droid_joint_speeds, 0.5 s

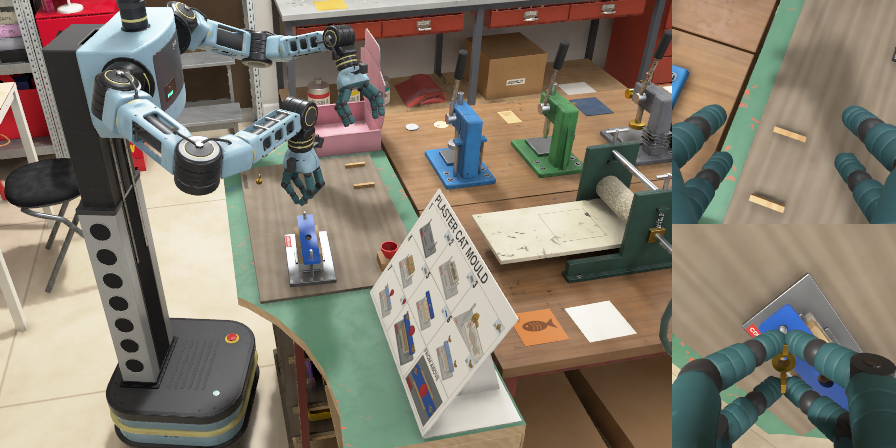R joints 71 42 -80 105 -105 91 -93, 453 -148 994, 0 -1 -100, 90 -43 1, 0, tips 19 -6 130, 19 8 130, -19 6 130, -19 -8 130. L joints 50 39 -40 93 -109 77 -111, 583 145 1069, 32 -48 -82, -83 -56 0, 75, tips 19 46 131, 19 -45 131, -19 -45 131, -19 45 131. Torso joints 800. Base. Camera 674 -1583 1903, -8 82 -57, 100 8 -2

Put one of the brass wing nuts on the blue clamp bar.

[-0.08, 0.00, -0.05, -0.03, -0.09, -0.11, -0.01, 1.00, 0.000, 0.000, 0.000, 0.000, 0.000, 0.000, 0.000, 0.000, 0.000, 0.000, 0.000, 0.000, 0.00, 0.00, 0.00, 0.00, 0.00, 0.00, 0.00, 0.33, 0.000, 0.000, 0.000, 0.000, 0.000, 0.000, 0.000, 0.000, 0.000, 0.000, 0.000, 0.000, 0.000, 0.000, 0.000, 0.000]
